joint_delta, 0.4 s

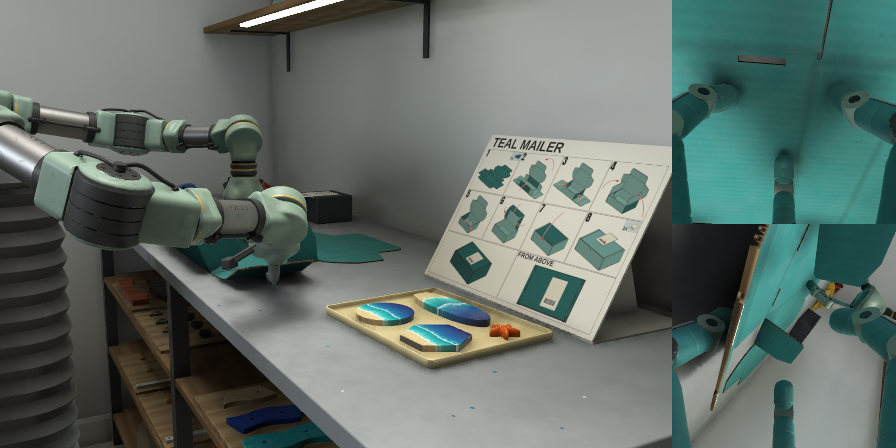R joints 52 59 -64 86 -58 57 85, 544 -222 62, 27 88 -40, 12 38 92, 77, tips 0 -47 147, 40 23 146, -40 23 147. L joints 78 12 -80 63 -139 111 47, 602 71 18, 0 -1 -100, 83 56 -1, 75, tips 0 46 147, 40 -23 147, -39 -23 147. Torso joints 361. Base. Camera 83 -1383 330, 45 88 -18, 89 -46 0

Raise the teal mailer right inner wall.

R572451492467488623460501t500500500i500500500m500500500 L489499497501491489510502t500500500i498498501m497498501 B500500500
